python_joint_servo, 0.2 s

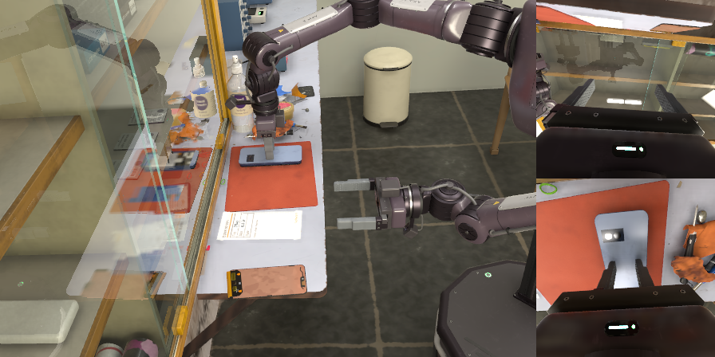R joints 117 82 -128 71 -80 7 123, 399 -614 778, 0 -1 -100, -69 -72 1, 34. L joints 80 -3 -128 86 46 -45 -101, 513 -253 858, 72 -70 0, 70 72 0, 110. Torso joints 593. Camera 1150 344 1555, -50 -65 -58, -75 66 -9
right.servo_j([2.047, 1.432, -2.241, 1.245, -1.399, 0.115, 2.139])
right.gripper.move(0.034)
left.servo_j([1.392, -0.057, -2.239, 1.496, 0.803, -0.791, -1.759])
left.gripper.move(0.110)
torso.move(0.593)

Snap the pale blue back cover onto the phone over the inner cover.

right.servo_j([2.016, 1.421, -2.250, 1.232, -1.363, 0.131, 2.140])
right.gripper.move(0.035)
left.servo_j([1.390, -0.059, -2.237, 1.489, 0.796, -0.788, -1.755])
